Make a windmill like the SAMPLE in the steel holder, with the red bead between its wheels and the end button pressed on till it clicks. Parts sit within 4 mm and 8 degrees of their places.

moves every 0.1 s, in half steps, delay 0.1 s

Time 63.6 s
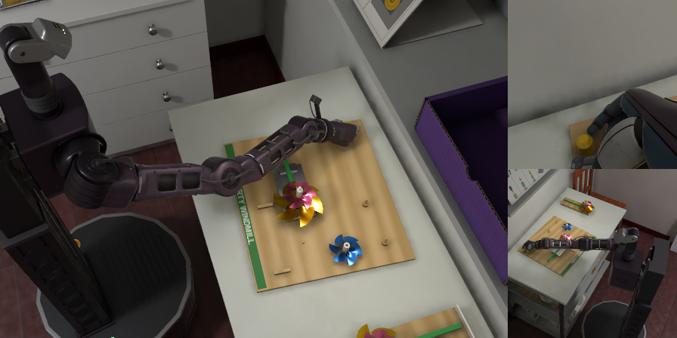C558 R559834497525568569594501466017t513519604i513560606m505537562r491534556l482533550e475796431

Rt500505500i500493500
hold
Rt500505500i501493499
Rt500504500i501493499
Rt500504500i501494500
Rt500501499i500498499
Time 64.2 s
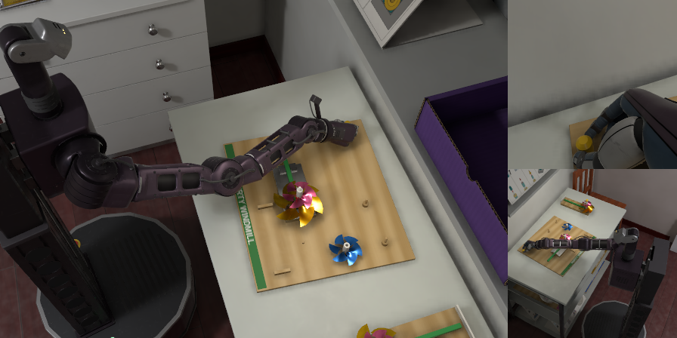C558 R559834497525568569594501466008t513524605i513552606m505537562r491534556l482533550e475796431

Rt500506498i500495498m500500498r500500498l500500499
Rt501507498i501494497m500500497l501500498
R497490501t500508498i501493498r500500497
R497476501m500500497l501500498
R495458496r500500498l500500498
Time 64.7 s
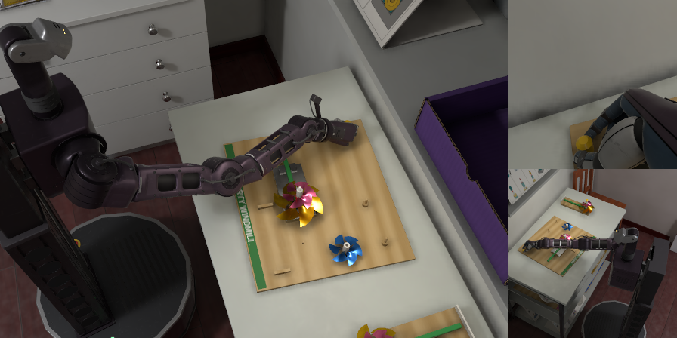C558 R559833497525568569594501465006t513525604i513551605m506537560r491534553l483533548e475796431

R491442488m500500497r500500498l500500498
R481440470500502500500r500500498l500500498
R463448442500504500500e507526411
R452458421500506500500t501507498m500500498r500501498l500501499e500530394
R445464410500508500500e492526391
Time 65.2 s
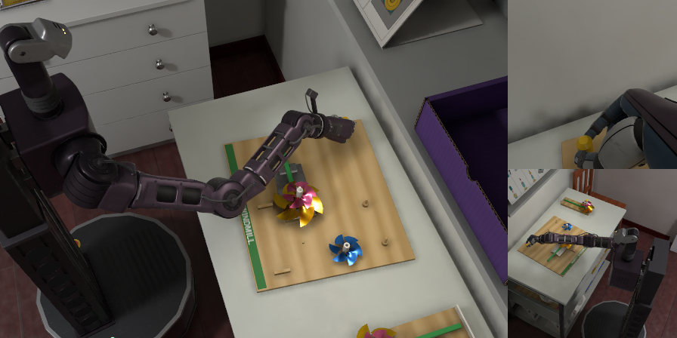C558 R554820488527568568593500463006t512525604i513551605m506537556r492534551l482533545e476799419

R444466408500508500500
R443466409498506499500t501507499m500500499r500501499l500501499
R444466408498506499500
R444468408500508500500
R444468408500508500500e476486402
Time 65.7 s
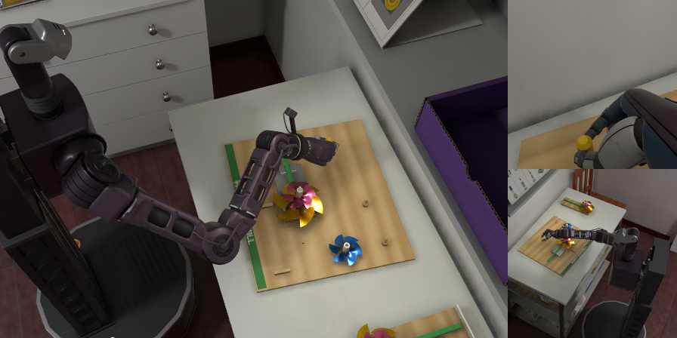C558 R539810461533568566590499456006t513525604i513551605m506537554r492535549l482534544e471804387

R446468408500506500500
R446468408499506502500
R448470413499506502500e471452403
R454478422e472436407
R460490433500504500500e468438416
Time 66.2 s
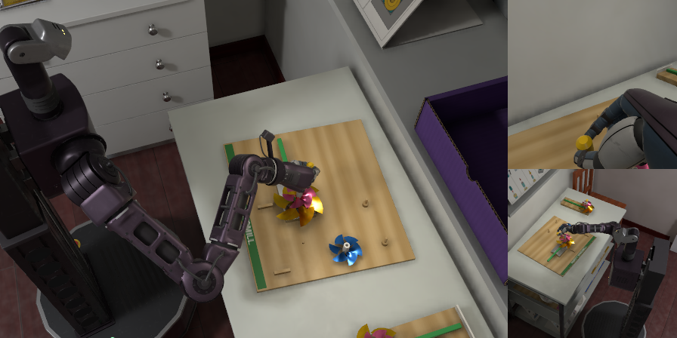C558 R526803439536568564587499451006t513525604i513551605m506537554r492535549l482534544e464794362

R471502451
R482514472
R491516488
R497510497
R498502499
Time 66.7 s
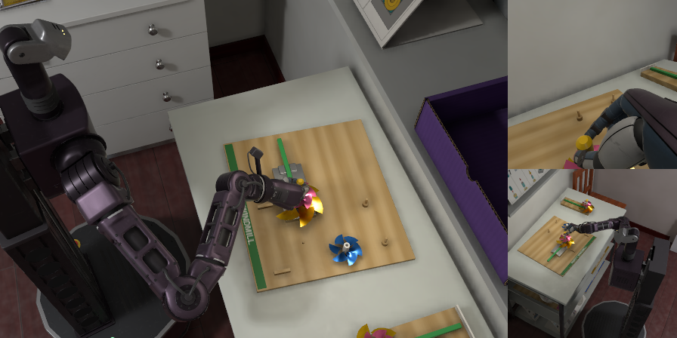C558 R522805431537568563587500450006t513525604i513551605m506537554r492535549l482534544e459788354

hold
hold
R500502500502500501500
R503506499504500501500
R501508498
R499508502
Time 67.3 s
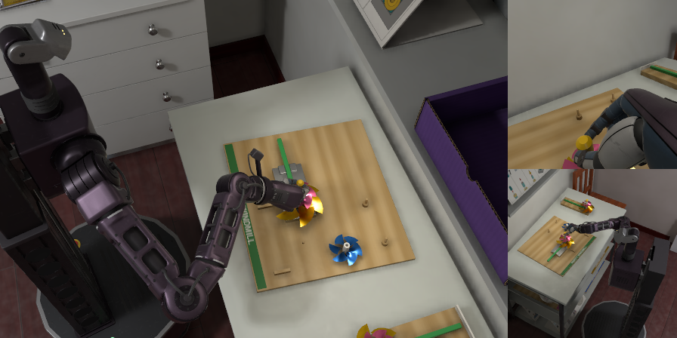C558 R522806431536567564587501450006t513525604i513551605m506537554r492535549l482534544e459788353

R499506504
R499508502
R497510501
R497510501
R499508502
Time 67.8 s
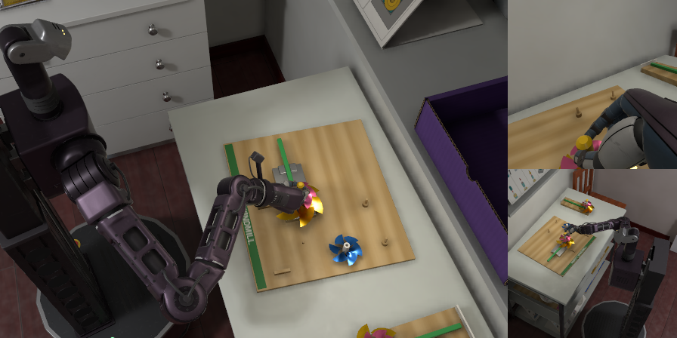C558 R522808431536567565587501450006t513525604i513551605m506537554r492535549l482534544e458789353

hold
hold
hold
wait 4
Rt500504499i500497499
Rt501500500i500499500
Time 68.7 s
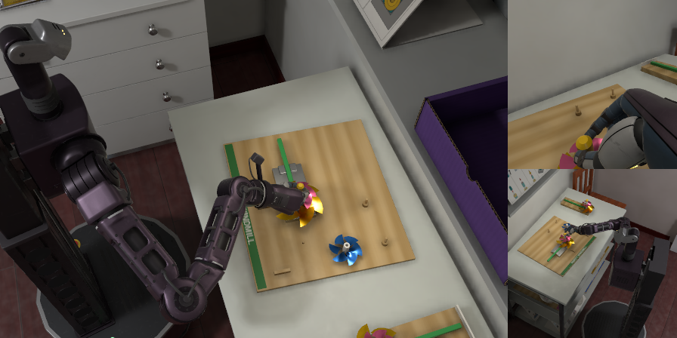C558 R522809431536567565587501450006t513525604i513551605m506537554r492535549l482534544e458789353

Rt500498500i500502500
Rt500496500i500504500
Rt500496500i500504500
Rt500498500i500504500m500500501r500500501l500500501
Rm500499503r500500502l501499502
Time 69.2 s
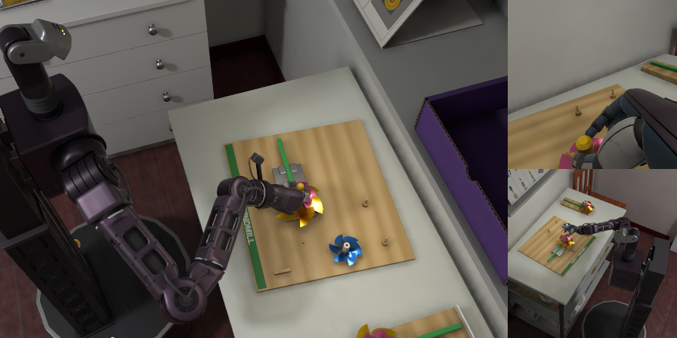C558 R522809431536567565587501450013t513521605i513556605m506537555r492535549l482534544e458789353

Rm500498504r500500503l501498503
R499492504m500500505r500500503l500499502
R499482504i500501500m500501505
R497476501m500500502r500500502l500500501
R496476499m499500502l501499502
R496482501
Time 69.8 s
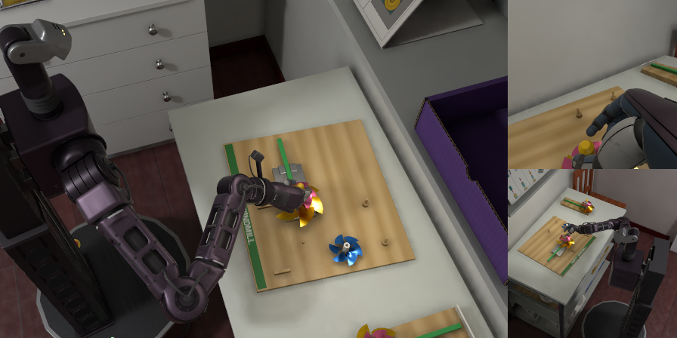C558 R522806431536567565587501450014t513521605i513558605m506536561r492535553l482533547e459788353

Rr500500501
R497498501r500499501l500500501
hold
Rr500499501l500501501
Rt500506500i500495500
hold
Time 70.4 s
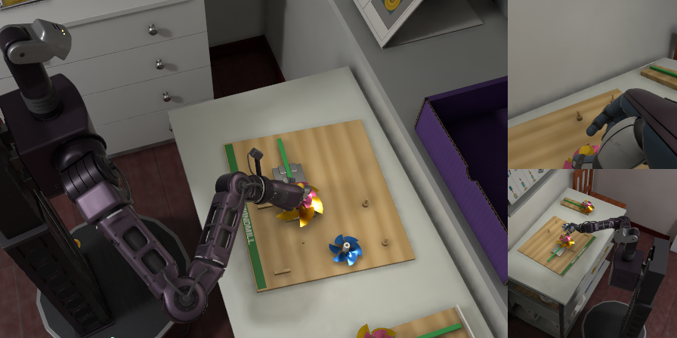C558 R522804431536567565587501450014t513521605i513558605m505536562r492534555l482532550e459787353

Ri500495500
Rt500505500i500495500
Rt499505500i500495500
Ri500494500
Rt500504499i500495499
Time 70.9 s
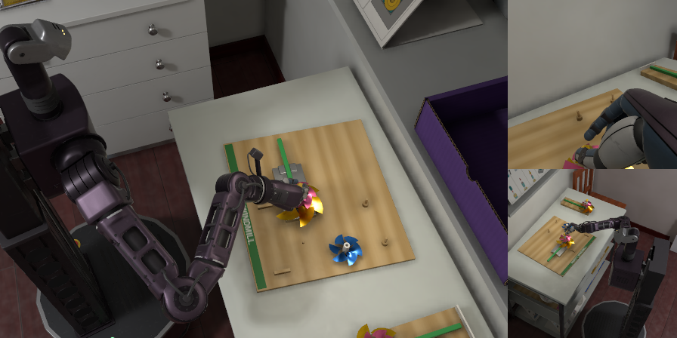C558 R522804431536567565587501450002t513529605i513551606m505536562r492534555l482533550e459787353

Rt501512496i502487496m500500498r500500498l500500498
Rt500501500i500499500m500500501r500500501l500500501
R499502502i500503501m500500501r500500501l500500501
R499506502l500500501
R499510502
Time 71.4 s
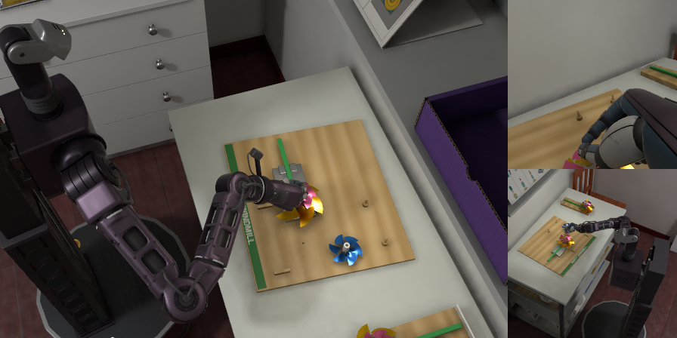C558 R522805431536567565587501450000t512532604i514546605m505536562r492534556l482533550e459787353

R497510501
R497512501
R499516502
R499520502
R499520504i499499500
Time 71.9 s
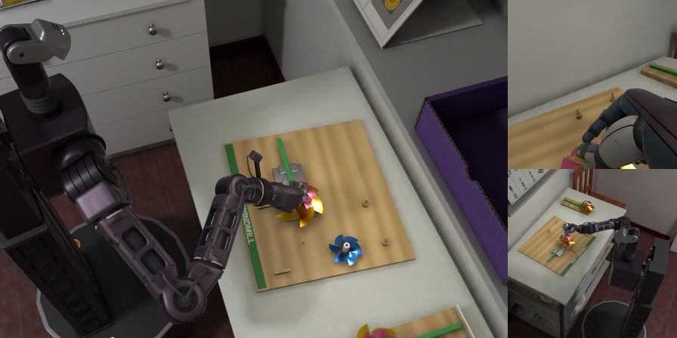C558 R521806430537567565587500450000t514532605i514548606m505536563r492534556l482533550e458788353

R501518504
R501516504t497501500
R501508504t496501500
R501498504i499498499
R501488504t495501499
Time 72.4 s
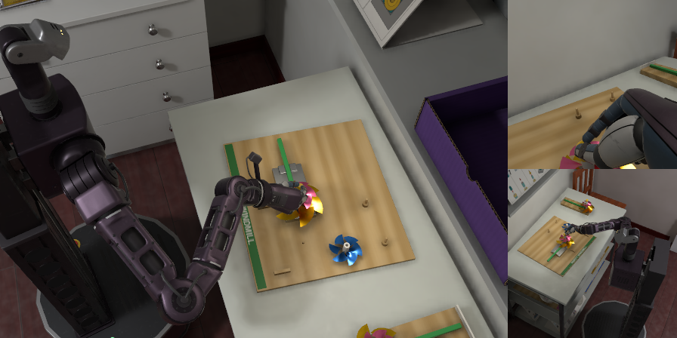C558 R521807430537567565587500450000t514531605i514548606m505536563r492534556l482533550e458788352

R501482504
R499484504
Rt501500500i500501500
hold
Rt502500500
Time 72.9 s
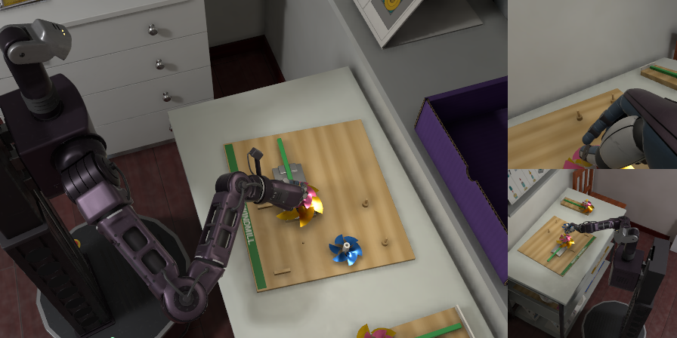C558 R521804431536567565587501450000t510532604i514546605m505536563r492534556l482533550e459787353

hold
Rt501488500i499512500
hold
hold
hold
hold
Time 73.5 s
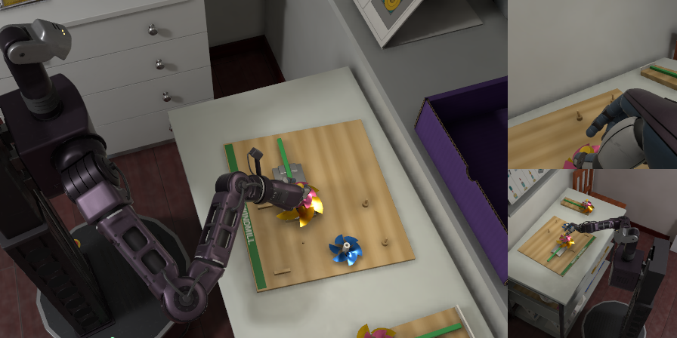C558 R521804431536567565587501450013t513522604i513557605m505536563r492534556l482533550e459787353

hold
R499504502
R501512503
R503520503e498502499
R501522503
R499516502
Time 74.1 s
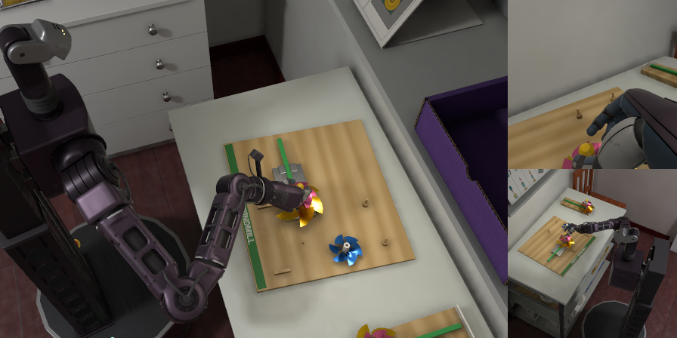C558 R522807431536567565587501450014t513520604i513558605m505536563r492534556l482533550e459788353

R499512502
hold
hold
hold
Rt500504500i500496500
hold
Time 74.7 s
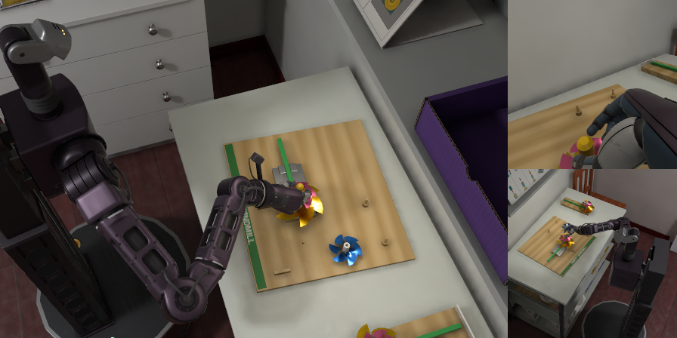C558 R522809431536567565587501450014t513520604i513558605m505536563r492534556l482533550e458789353

Rt500504500i500496500
Rt500503500i500496500
Rt500503500i500496500
Rt500503500i500496500
Rt500501500i500499500
Rt500505498i501495498m500500498r500500498l500500499
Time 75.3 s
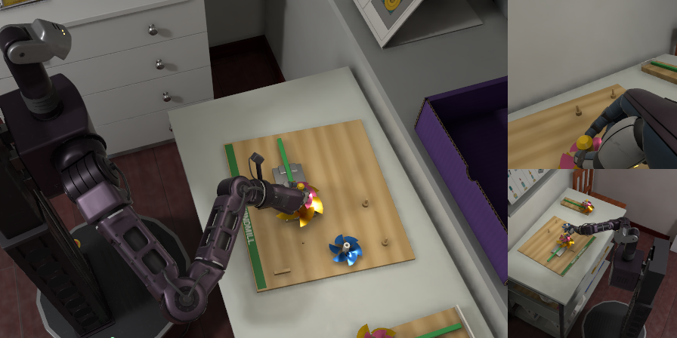C558 R522809431536567565587501450007t513525605i513553606m505536562r492534556l482533550e458789353

Rt500507498i501493498m500500497l501500498
Rt500508498i501492498r500500497
Ri501493498m500500497l501500498
R497496501r500500498l500500498
Rt501507498m500500497r500500498l500500498
R497494501r500500498l500500498
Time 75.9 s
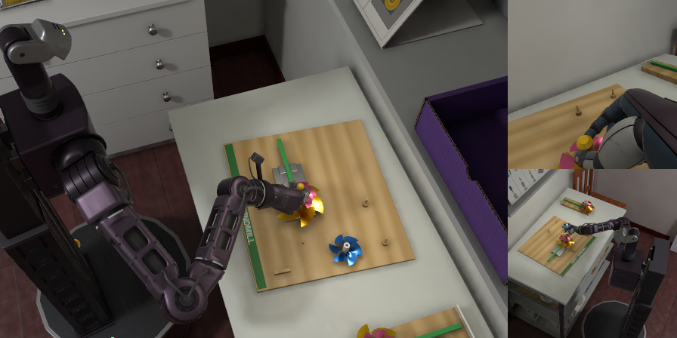C558 R522809431536567565587501450006t513525604i513551605m505537558r492534552l483533547e458789353

R497494501
Rm500500498r500500498l500501498
R499498502
hold
Rm500501499r500501499l500501499
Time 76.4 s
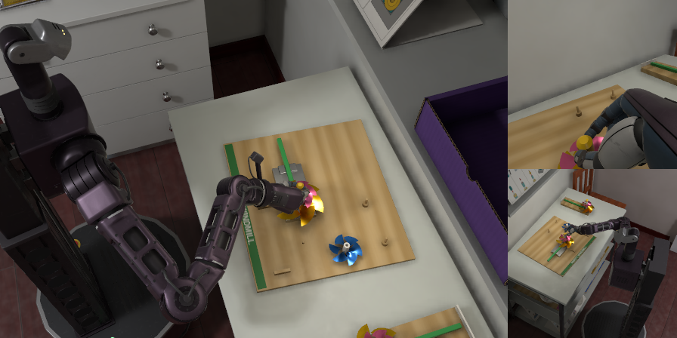C558 R522808431536567565587501450006t513525604i513551605m505538554r492535549l482535544e458789353

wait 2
R499500502
R497502501r499501499
R497504501
R497504501
R499504502
hold
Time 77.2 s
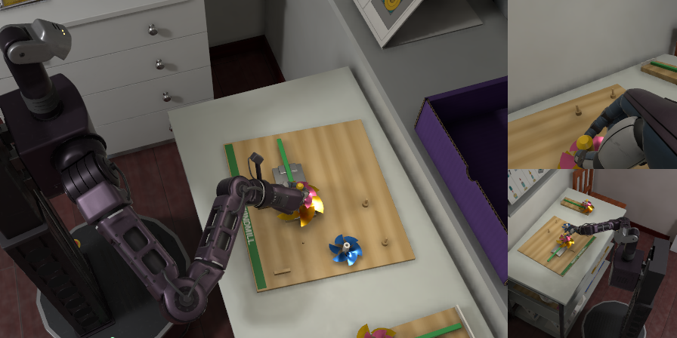C558 R522809431536567565587501450006t513526604i513552605m505538554r491535548l482535544e458789353

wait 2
Rt500504499i500497499
Rt500499500i500499500
Rt500498500i500502500
Rt500496500i500504500
Rt500489500i500512500m500500502r500500501l500500501
R499498502t500478500i500523500l500498502
Rt500471500i500528500m500499505r500499505l501498503
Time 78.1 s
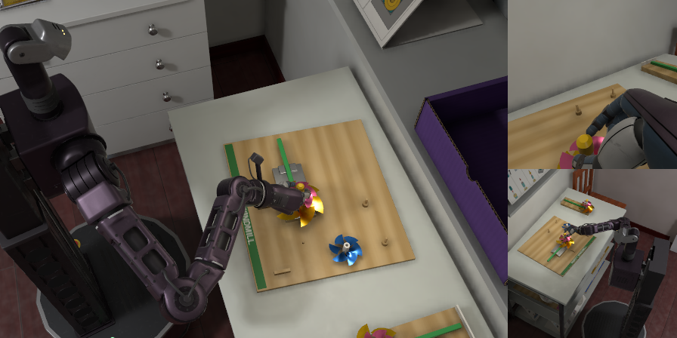C558 R522809431536567565587501450025t513514604i513565606m505537556r491535549l482534545e458789353

Rt500477499i500522499m500499506r500500504l500499502
Rt500486498i500513498r500500503l500500502
Rr500500502
Rm500500501l500500501
Rr500500502l501500501
Rl501500501
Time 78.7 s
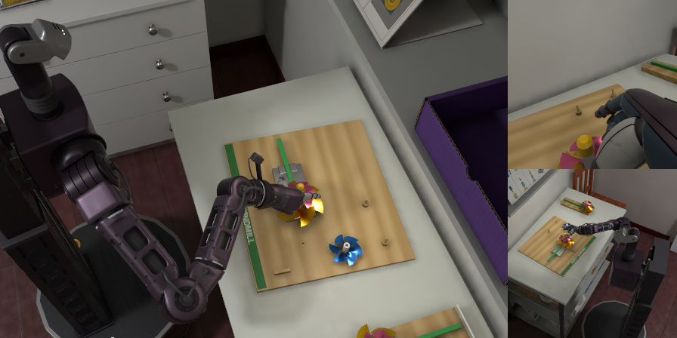C558 R522809431536567565587501450060t513490603i513588604m505536562r491535555l482533549e458789353

Rr500500501l500500501
Rr500499501l500500502
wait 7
R497498501
R497496501
R497490501
R496482499
R496470492
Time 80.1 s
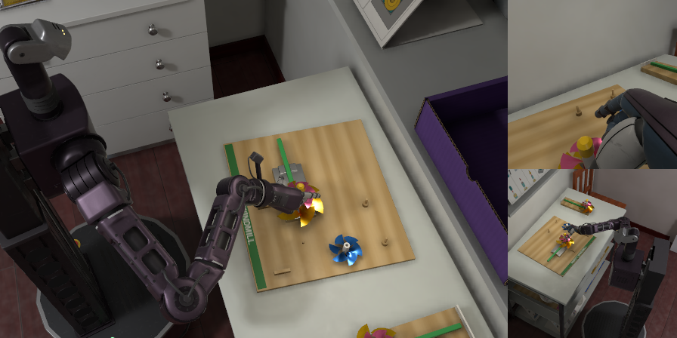C558 R522808431536567565587501450060t513490603i513588604m505536562r491534555l482533550e458788353

R498456487
R509446474
R525438460
R540438447
R551438440
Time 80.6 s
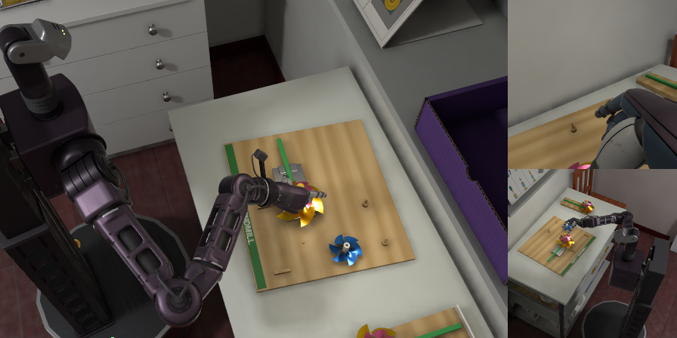C558 R525796424536567565587501450060t513490603i513588604m505536562r491534555l482533550e458779349

R553440441
R549444446
R542452454500500500500
R535462462
R521476476
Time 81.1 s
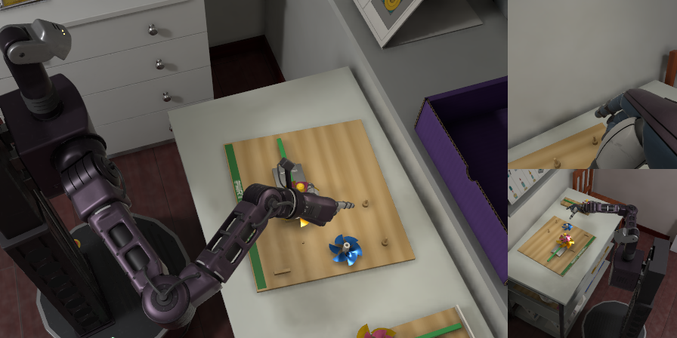C558 R538781408536567565587502451060t513490603i513588604m505536562r491534555l482533550e455765344

R510488491
hold
R499498502
hold
hold
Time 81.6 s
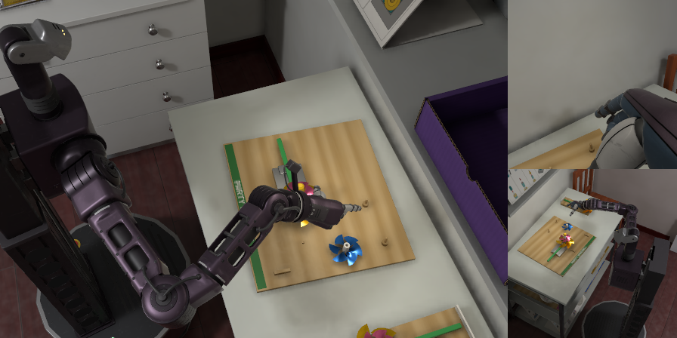C558 R540779407536567565587501450060t513490603i513588604m505536562r491534555l482533550e455764344

hold
hold
hold
hold
hold
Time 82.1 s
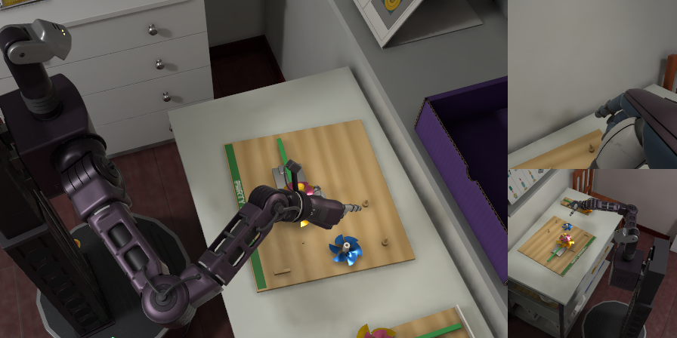C558 R540779407536567565587501450060t513490603i513588604m505536562r491534555l482533550e455764344

done
